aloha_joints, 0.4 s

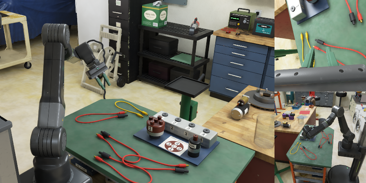R joints -38 40 74 -32 77 -26, 581 194 208, 20 -49 -85, -93 19 -33, 30. Torso joints 521. Base. Camera -503 -879 904, 71 56 -43, 63 -78 2
[-0.665, 0.702, 1.295, -0.550, 1.352, -0.448, 0.27, 0.521, 0.000, 0.000, 0.000]

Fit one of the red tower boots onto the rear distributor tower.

[-0.682, 0.777, 1.429, -0.771, 1.162, -0.616, 0.27, 0.521, 0.000, 0.000, 0.000]
